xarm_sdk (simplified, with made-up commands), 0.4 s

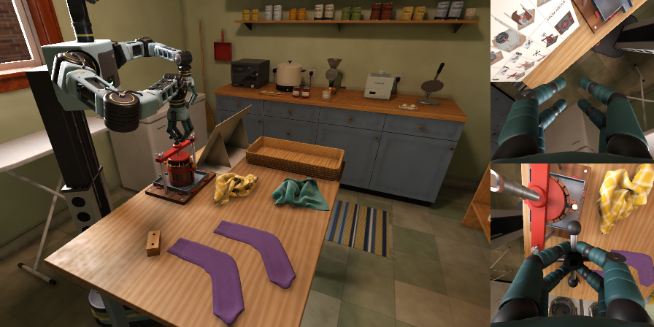R 379 -137 295, 0 3 -100, 94 -35 -1, 3, tips 19 -8 131, 19 12 131, -19 11 130, -19 -8 130. L 389 285 330, 0 0 -100, -96 -29 0, 17, tips 19 17 131, 19 -17 131, -19 -17 131, -19 17 131. Base. Camera 500 -1208 725, 12 88 -47, 99 -14 0
right.set_servo_cartesian([378.6, -137.2, 295.2, -179.2, -1.4, 69.6])
right.set_gripper_position(25)
right.move_thumb(18.6, -7.6, 130.5)
right.move_index(18.6, 11.8, 130.7)
right.move_middle(-18.6, 11.3, 130.4)
right.move_ring(-18.6, -8.2, 130.3)
left.set_servo_cartesian([388.5, 284.6, 330.1, 179.9, 0.1, -73.2])
left.set_gripper_position(130)
left.move_thumb(18.8, 16.8, 131.1)
left.move_index(18.6, -16.6, 131.1)
left.move_middle(-18.6, -16.6, 130.8)
left.move_ring(-18.6, 16.7, 131.3)
base.move(0.0, 0.0, 0.0)

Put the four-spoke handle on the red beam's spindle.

right.set_servo_cartesian([359.0, -63.1, 372.6, -178.5, -1.8, 59.2])
right.set_gripper_position(0)
right.move_thumb(18.6, 2.3, 126.0)
right.move_index(18.6, -3.8, 123.9)
right.move_middle(-18.6, -3.4, 123.8)
right.move_ring(-18.6, 6.5, 123.2)
left.set_servo_cartesian([388.6, 284.9, 330.0, 179.9, 0.0, -73.2])
left.set_gripper_position(135)
left.move_thumb(18.8, 16.4, 130.9)
left.move_middle(-18.6, -15.8, 130.9)
left.move_ring(-18.6, 16.6, 131.2)
base.move(-0.1, 0.3, 0.0)
